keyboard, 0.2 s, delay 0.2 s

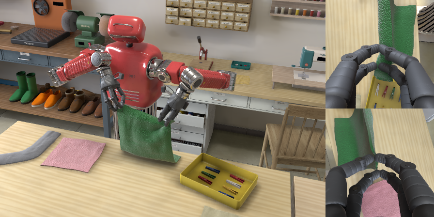R -194 799 1433, 34 78 -52, -49 -33 -81, 0, tips 17 -18 145, 18 -1 144, -18 4 147, -18 -5 148. L 23 814 1339, -46 89 -1, 38 21 90, 0, tips 18 4 146, 18 -5 147, -18 -12 144, -18 5 143. Camera 1074, 1 49 87, 100 -2 0

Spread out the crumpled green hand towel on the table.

R> a3 f7 s6 x1 L> a3 f7 s6
